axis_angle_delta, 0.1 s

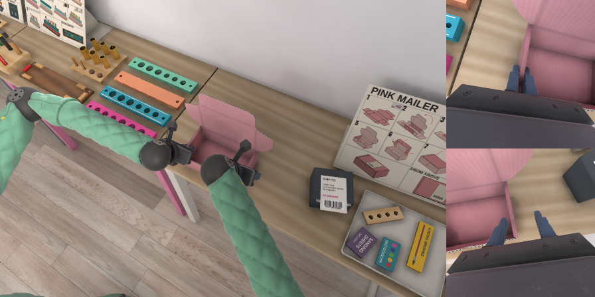R 841 -169 102, 55 -4 -84, 18 -97 17, 56. L 806 65 54, 63 14 -76, 18 -98 -2, 9. Base. Camera 502 -427 959, 36 37 -86, 64 -76 -7

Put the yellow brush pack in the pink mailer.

right position: 2.0 -4.8 1.0; rotation: 0.09 0.99 -0.13 16.7
left position: 0.1 -0.1 -0.4; rotation: -0.97 0.20 -0.17 0.6; gripper: 0.8
base: 0.0 0.0 0.0
